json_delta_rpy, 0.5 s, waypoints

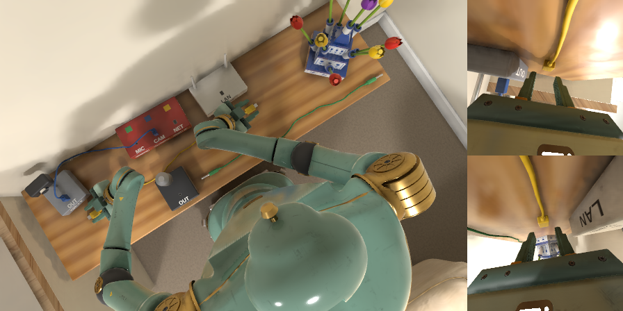R 391 -163 37, 10 -78 -61, 99 13 0, 39. L 378 438 37, -2 83 -56, -100 -2 0, 36. Base. Camera 205 26 1227, 7 -5 -100, -54 -84 0

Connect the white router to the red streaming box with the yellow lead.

{"right": {"position": {"x": -0.2, "y": 0.2, "z": -22.2}, "rotation": {"roll": 0.4, "pitch": -0.1, "yaw": 0.1}}, "left": {"position": {"x": 1.0, "y": -0.9, "z": -22.5}, "rotation": {"roll": -0.3, "pitch": -0.4, "yaw": 0.0}}, "base": {"forward": 0.2, "left": 0.0, "turn_left": 0.0}}
